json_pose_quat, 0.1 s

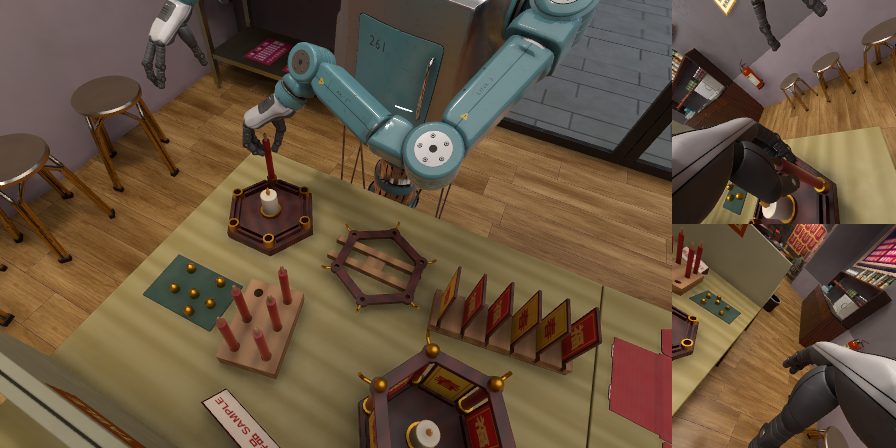R 400 -380 1035, 0 0 -100, 100 0 0, 96, tips 15 -12 123, 24 105 124, 6 106 125. L 377 -141 939, 0 0 -100, -79 61 0, 13, tips 14 -32 124, 25 -61 126, 6 -59 124. Base. Camera 762 377 1500, -47 -38 -80, -66 75 3
{"right": {"position": [0.400, -0.380, 1.035], "rotation": [0.000, -0.707, -0.707, 0.000], "gripper": 0.096, "thumb": [0.015, -0.012, 0.123], "index": [0.024, 0.105, 0.124], "middle": [0.006, 0.106, 0.125]}, "left": {"position": [0.377, -0.141, 0.939], "rotation": [0.002, 0.442, -0.897, -0.002], "gripper": 0.013, "thumb": [0.014, -0.032, 0.124], "index": [0.025, -0.061, 0.126], "middle": [0.006, -0.059, 0.124]}, "base": [0.000, 0.000, 0.000]}

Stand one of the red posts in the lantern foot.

{"left": {"position": [0.377, -0.141, 0.964], "rotation": [0.002, 0.441, -0.897, -0.001], "gripper": 0.029, "thumb": [0.014, -0.025, 0.124], "index": [0.025, -0.070, 0.125], "middle": [0.006, -0.067, 0.125]}}
